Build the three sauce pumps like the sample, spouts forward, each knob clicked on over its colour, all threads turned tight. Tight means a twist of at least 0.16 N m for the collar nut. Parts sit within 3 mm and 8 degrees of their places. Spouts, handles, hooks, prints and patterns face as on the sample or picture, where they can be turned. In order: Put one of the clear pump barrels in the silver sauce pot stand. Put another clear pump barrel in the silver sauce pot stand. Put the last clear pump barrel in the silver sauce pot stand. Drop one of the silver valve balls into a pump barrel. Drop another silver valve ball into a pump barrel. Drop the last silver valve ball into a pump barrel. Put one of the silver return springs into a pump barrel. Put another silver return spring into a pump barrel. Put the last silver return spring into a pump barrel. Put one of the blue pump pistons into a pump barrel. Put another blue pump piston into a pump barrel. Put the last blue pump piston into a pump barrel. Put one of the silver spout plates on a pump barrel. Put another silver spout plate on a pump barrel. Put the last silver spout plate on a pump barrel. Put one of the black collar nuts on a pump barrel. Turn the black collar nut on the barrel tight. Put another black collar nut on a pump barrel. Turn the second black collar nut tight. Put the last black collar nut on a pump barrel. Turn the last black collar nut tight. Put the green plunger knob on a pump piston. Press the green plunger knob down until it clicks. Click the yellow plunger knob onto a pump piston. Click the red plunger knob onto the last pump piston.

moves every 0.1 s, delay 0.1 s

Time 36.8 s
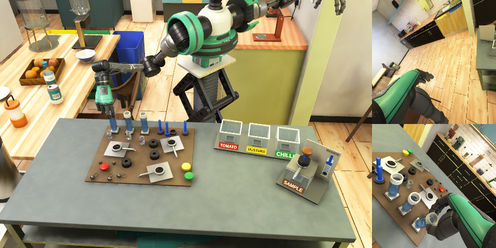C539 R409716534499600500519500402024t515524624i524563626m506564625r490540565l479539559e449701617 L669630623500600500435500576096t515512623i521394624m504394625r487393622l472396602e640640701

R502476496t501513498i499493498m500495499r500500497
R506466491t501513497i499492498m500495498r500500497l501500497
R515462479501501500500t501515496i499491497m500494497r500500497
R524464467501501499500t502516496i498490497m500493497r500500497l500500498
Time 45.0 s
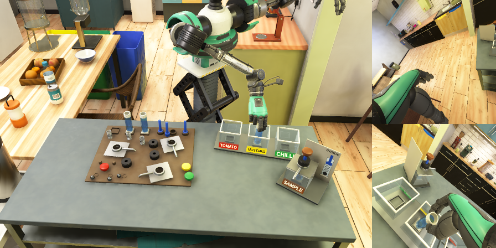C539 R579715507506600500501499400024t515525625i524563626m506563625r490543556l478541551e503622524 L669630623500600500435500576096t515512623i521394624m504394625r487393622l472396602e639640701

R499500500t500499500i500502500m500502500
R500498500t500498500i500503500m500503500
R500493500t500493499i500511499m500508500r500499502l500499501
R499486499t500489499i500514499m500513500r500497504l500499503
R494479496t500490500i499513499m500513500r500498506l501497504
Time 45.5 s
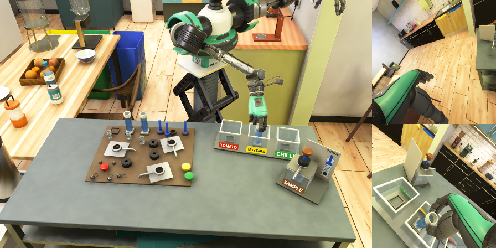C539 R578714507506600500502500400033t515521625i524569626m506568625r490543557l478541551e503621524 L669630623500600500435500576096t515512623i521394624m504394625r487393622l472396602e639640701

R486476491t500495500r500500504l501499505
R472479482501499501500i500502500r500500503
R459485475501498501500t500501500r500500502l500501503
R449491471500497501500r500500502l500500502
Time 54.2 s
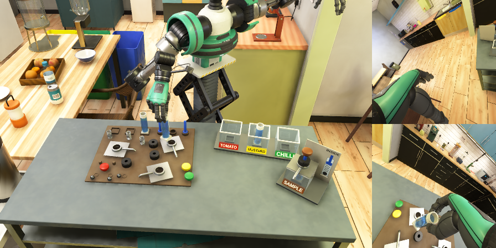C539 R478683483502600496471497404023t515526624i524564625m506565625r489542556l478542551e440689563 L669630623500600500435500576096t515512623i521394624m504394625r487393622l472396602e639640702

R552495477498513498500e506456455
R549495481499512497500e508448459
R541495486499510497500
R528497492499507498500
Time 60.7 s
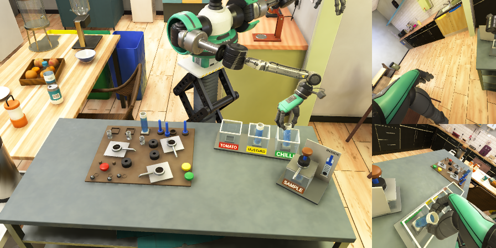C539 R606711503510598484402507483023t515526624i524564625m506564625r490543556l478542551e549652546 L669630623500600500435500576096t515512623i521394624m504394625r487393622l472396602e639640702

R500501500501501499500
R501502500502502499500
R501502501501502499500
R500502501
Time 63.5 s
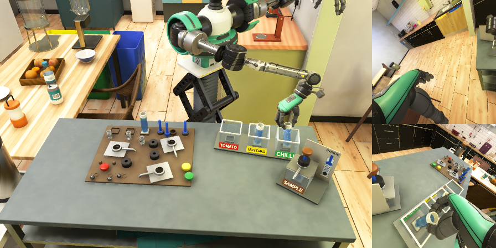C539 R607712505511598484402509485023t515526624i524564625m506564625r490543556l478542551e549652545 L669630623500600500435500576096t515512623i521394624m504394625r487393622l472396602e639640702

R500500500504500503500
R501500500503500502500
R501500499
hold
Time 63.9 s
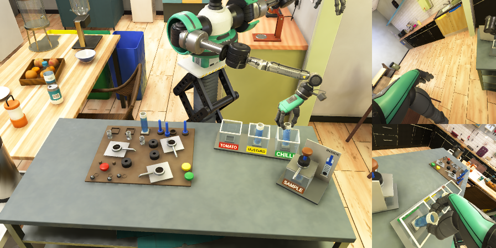C539 R607713505508599489401506485023t515526624i524564625m506564625r490543556l478542551e554654552 L669630623500600500435500576096t515512623i521394624m504394625r487393622l472396602e639640702

hold
hold
hold
hold
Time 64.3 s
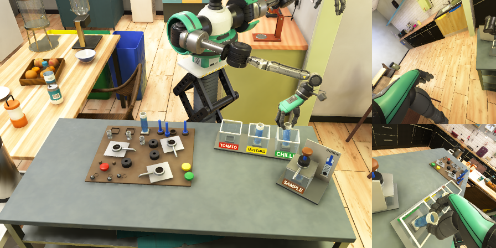C539 R607713505508599489401506485023t515526624i524564625m506564625r490543556l478542551e555654555 L669630623500600500435500576096t515512623i521394624m504394625r487393622l472396602e639640702

R501497500497500498500
R500494500495500497500
R498493500496501497500
R498496501
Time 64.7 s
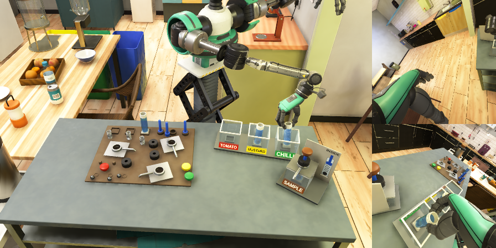C539 R607711505511598485401508485023t515526624i524564625m506564625r490543556l478542551e551653548 L669630623500600500435500576096t515512623i521394624m504394625r487393622l472396602e639640702

R499498501499500499500
hold
hold
hold
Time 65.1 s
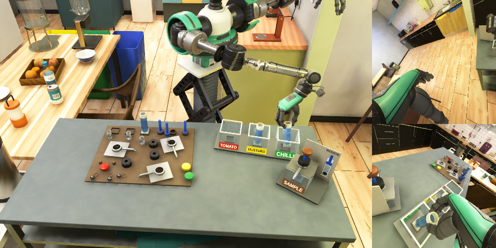C539 R607711505512598483402509485023t515526624i524564625m506564625r490543556l478542551e548652544 L669630623500600500435500576096t515512623i521394624m504394625r487393622l472396602e639640702

hold
R499499499
R499500497501500501500
R499500495
R499501494
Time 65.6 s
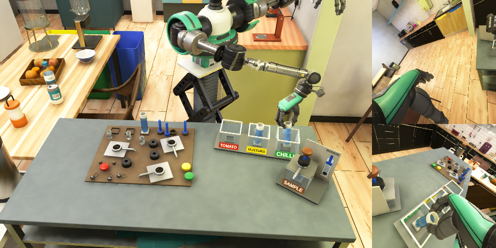C539 R607711504511598484402509485023t515526624i524564625m506564625r490543556l478542551e549652545 L669630623500600500435500576096t515512623i521394624m504394625r487393622l472396602e639640702

R499501495
R499502498
R499502500501499501500
R499502501503499502500
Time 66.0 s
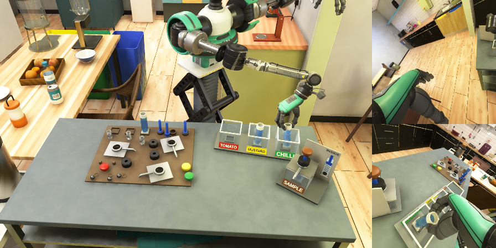C539 R606711502511598484401508485023t515526624i524564625m506564625r490543556l478542551e550652547 L669630623500600500435500576096t515512623i521394624m504394625r487393622l472396602e639640702

R500501501504500503500
Re519505530
Re513504521
hold
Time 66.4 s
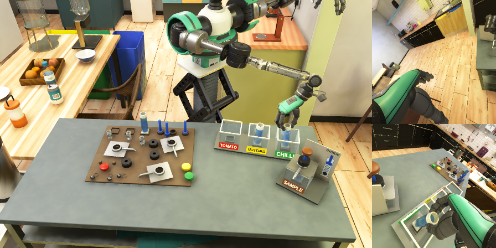C539 R606712503508599489401506485023t515526624i524564625m506564625r490543556l478542551e555654555 L669630623500600500435500576096t515512623i521394624m504394625r487393622l472396602e639640702

R499499500
hold
hold
R501497499498500499500e488494480
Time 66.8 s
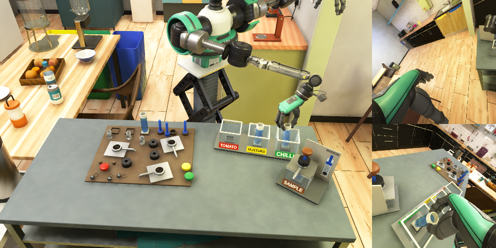C539 R606712503508599489401506485023t515526624i524564625m506564625r490543556l478542551e557655557 L669630623500600500435500576096t515512623i521394624m504394625r487393622l472396602e639640701

R501495499497499498500e476489464
R499494499497499498500e478490469
R498497500499500498500e489497484
hold
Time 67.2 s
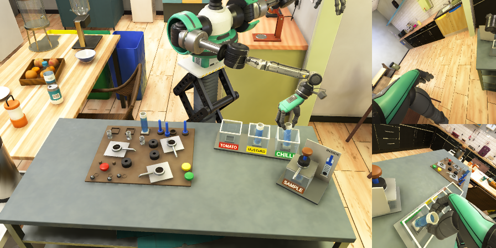C539 R606711502510598485402507484023t515526624i524564625m506564625r490543556l478542551e551652548 L669630623500600500435500576096t515512623i521394624m504394625r487393622l472396602e639640702

hold
hold
hold
R500500500
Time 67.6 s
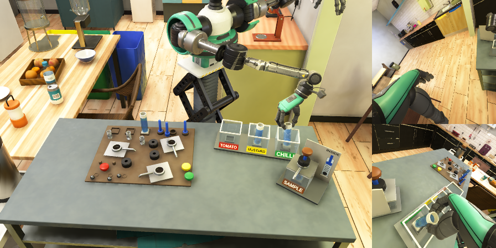C539 R606710502511598485402508484023t515526624i524564625m506564625r490543556l478542551e550652546 L669630623500600500435500576096t515512623i521394624m504394625r487393622l472396602e639640702

R501501499
R503503499501500500500
R503504500
R502504501
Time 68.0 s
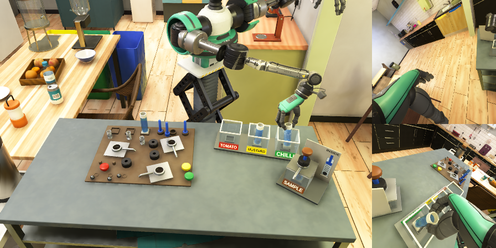C539 R607711502511598486402508485023t515526624i524564625m506564625r490543556l478542551e551652549 L669630623500600500435500576096t515512623i521394624m504394625r487393622l472396602e639640702

hold
R499500500501500501500e512504519
R498499500502500501500e514504524
Re510503517
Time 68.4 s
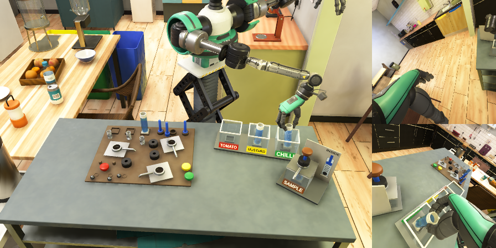C539 R607712502510599486402508485023t515526624i524564625m506564625r490543556l478542551e554654553 L669630623500600500435500576096t515512623i521394624m504394625r487393622l472396602e639640702

hold
hold
hold
R500497499499501500500e493497489
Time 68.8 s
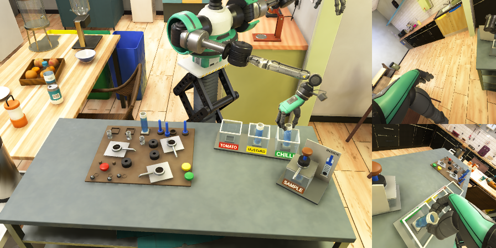C539 R607712503509599488401508485023t515526624i524564625m506564625r490543556l478542551e557654557 L669630624500600500435500576096t515512623i521394624m504394625r487393622l472396602e639640702

R500495499498501499500e489494478
R500495499e489495481
hold
hold
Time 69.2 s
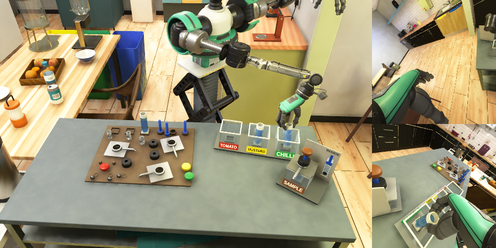C539 R607710502510598486401508485023t515526624i524564625m506564625r490543556l478542551e553653552 L669630623500600499435501576096t515512623i521394624m504394625r487393622l472396602e639640702

R500499500t503517496
hold
hold
hold
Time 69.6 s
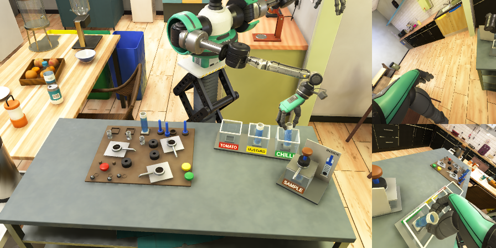C539 R607711502510599486401508485023t516526624i524564625m506564625r490543556l478542551e553653551 L669630623500600500435500576096t515512623i521394624m504394625r487393622l472396602e639640702

R499500503499499500500
R498501506
R497500506499499499500
R498500504
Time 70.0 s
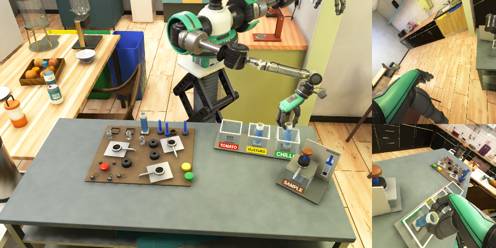C539 R607711503510598485402508484023t516526624i524564625m506564625r490543556l478542551e550652547 L669630623500600500435500576096t515512623i521394624m504394625r487393622l472396602e639640702

hold
hold
hold
R499499500
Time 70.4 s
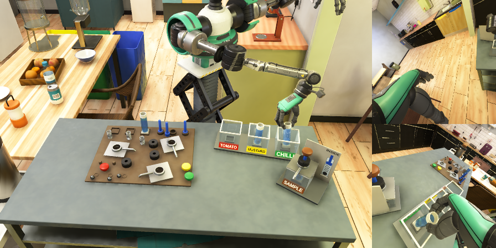C539 R606711504511598485402509484023t516526624i524564625m506564625r490543556l478542551e548652545 L669630623500600500435500576096t515512623i521394624m504394625r487393622l472396602e639640702

R497500498499499500500
R497501498
R498502499t501517495
R499502500501500501500
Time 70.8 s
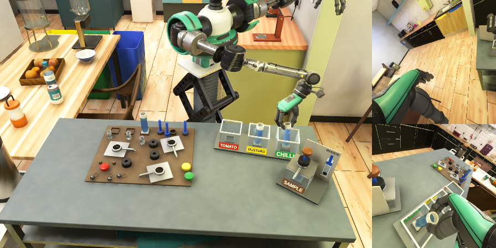C539 R606711504511598484402509483023t516526624i524564625m506564625r490543556l478542551e547652543 L669630623500600500435500576096t515512623i521394624m504394625r487393622l472396602e639640702

R499501501503500502500
R501501500505500503500
R502501498505500503500
R501500498e523506535
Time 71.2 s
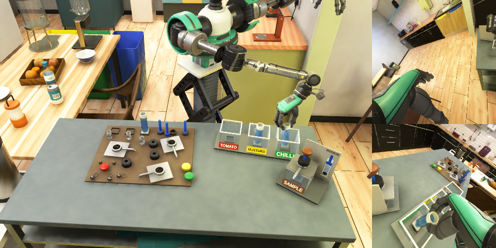C539 R606712504509599488402507483023t515526624i524564625m506564625r490543556l478542551e550653547 L669630623500600500435500576096t515512623i521394624m504394625r487393622l472396602e639640702

Re511503519
hold
hold
hold
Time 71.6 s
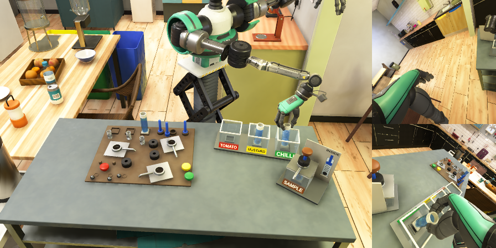C539 R606712503507599491402506484023t515526624i524564625m506564625r490543556l478542551e556654556 L669630624500600499435500576096t515512623i521394624m504394625r487393622l472396602e639639702

hold
R503495499497499498500e486499478
R501493501495499497500e472497461
R497494501495500497500
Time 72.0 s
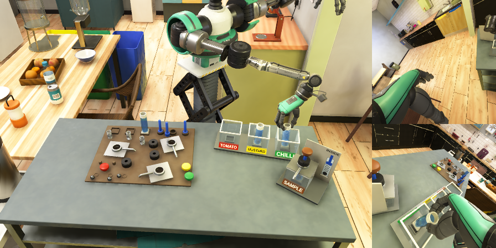C539 R606712503508599489402506483023t515526624i524564625m506564625r490543556l478542551e554654553 L669630623500600500435500576096t515512623i521394624m504394625r487393622l472396602e639639702

R495498502
hold
hold
R501499501
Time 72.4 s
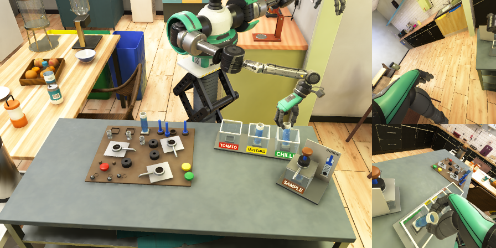C539 R605710503511598485402508483023t515526624i524564625m506564625r490543556l478542551e547654544 L669630623500600500435500576096t515512623i521394624m504394625r487393622l472396602e639639702

hold
hold
hold
R500499499500495500500
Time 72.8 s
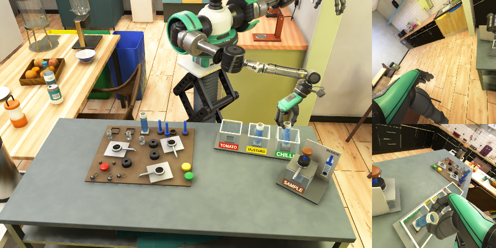C539 R606710503511598485402508483023t515526624i524564625m506564625r490543556l478542551e547654544 L669630623500600500435500576096t515512623i521394624m504394625r487393622l472396602e639639702

R500498499500489501500
R499497498501482502500e486493485
R499497497501477502500
R499497496502473502500
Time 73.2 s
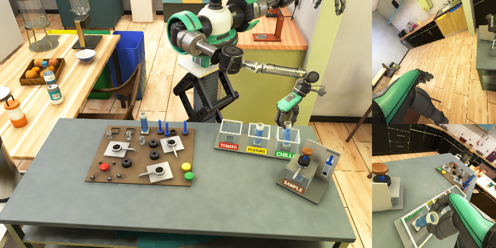C539 R606710503511598487405507469023t515526624i524564625m506564625r490543556l478542551e544653540 L669630623500600500435500576096t515512623i521394624m504394625r487393622l472396602e639639702

R499498496502471502500
R499498495501470501500
R500498495501470500500
R499498495501470500500e474491483
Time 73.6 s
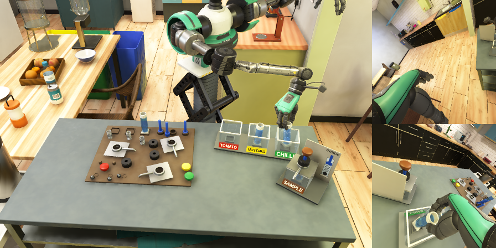C539 R606709501513599493424506435023t515526624i524564625m506564625r490543556l478542551e535650533 L669630623500600500435500576096t515512623i521394624m504394625r487393622l472396602e639639702

R499498496501470500500
R499498496501470499500
R499498496501470498500
R499498495501471498500
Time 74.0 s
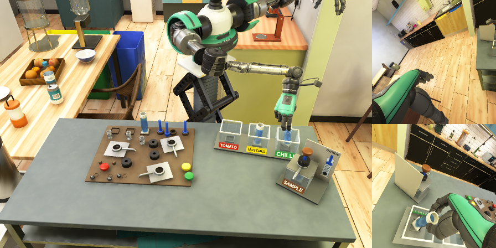C539 R606708500515599501458507409023t515526624i524564625m506564625r490543556l478542551e524647526 L669630623500600500435500576096t515512623i521394624m504394625r487393622l472396602e639639702

R500498495501471497500
R500498495501472497500e472497491
R499499496500475496500e475497493
R499503497500482497500
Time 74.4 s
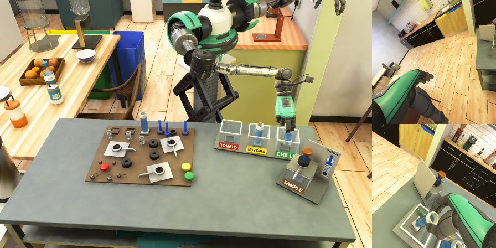C539 R606708498516598508498508400023t515527624i524564625m506564625r490543556l478542551e513647522 L669630623500600500435500576096t515512623i521394624m504394625r487393622l472396602e639639702

R500506499500490498500
R500507500
R500504500500499500500
hold
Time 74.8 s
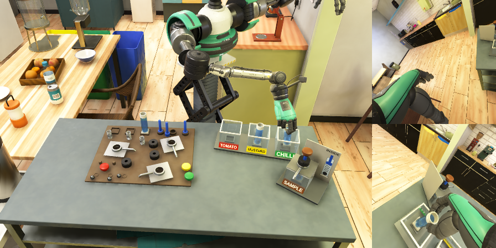C539 R606709497517598511516508402023t515527624i524564625m506564625r490543556l478542551e508647521 L669630623500600500435500576096t515512623i521394624m504394625r487393622l472396602e639639702

hold
hold
hold
R500502500
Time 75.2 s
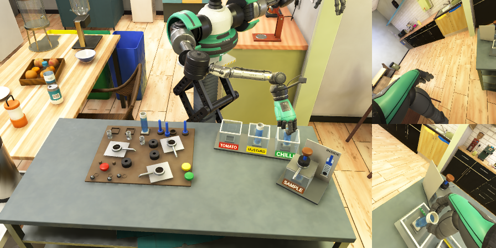C539 R605710497517598511516508402023t515527624i524564625m506564625r490543556l478542551e508647521 L669630623500600500435500576096t515512623i521394624m504394625r487393622l472396602e639639702

R500504501
R500505502500499500500
R499504501
R499503500500500501500
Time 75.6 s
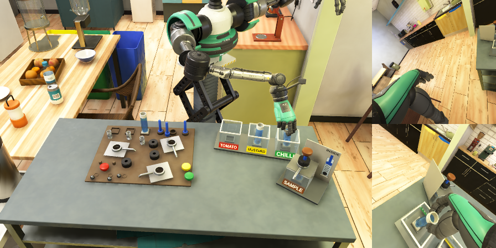C539 R606712498517598511517508402023t515527624i524564625m506564625r490543556l478542551e508648521 L669630623500600500435500576096t515512623i521394624m504394625r487393622l472396602e639639702

R499501499498500503500
R500500500497500504500
R502500501497500505500
R504502503497500505500
